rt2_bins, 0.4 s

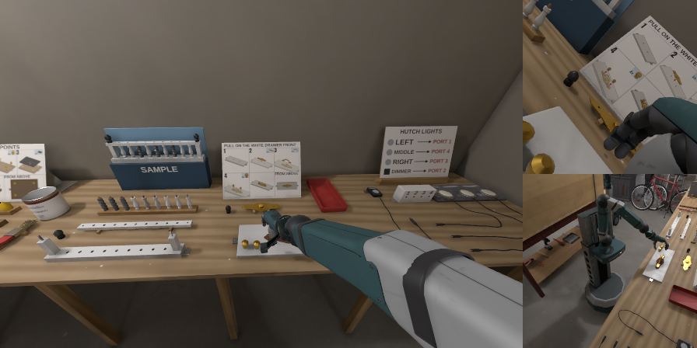R 457 250 941, 19 12 -97, 85 48 22, 64, tips 15 8 124, 21 86 125, 4 88 125. Base. Head 12 31. Camera 28 191 1451, 84 17 -52, 20 -98 0

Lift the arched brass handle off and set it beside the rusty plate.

0 142 105 127 143 107 109 170 128 134 128 128 120 128 128 118 128 128 128 128 128 128
